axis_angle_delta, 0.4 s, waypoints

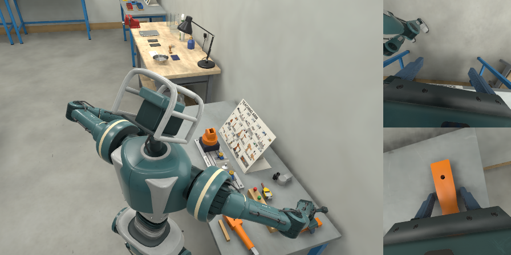R 520 -557 775, 32 -25 -91, -62 -79 0, 62. L 300 344 930, 1 0 -100, 71 70 0, 110. Base. Camera -442 -435 1956, 66 42 -62, 56 -82 5

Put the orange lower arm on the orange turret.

right position: 0.1 0.0 -0.1; rotation: -0.42 -0.90 -0.13 0.4; gripper: 2.2
left position: 0.0 0.0 0.0
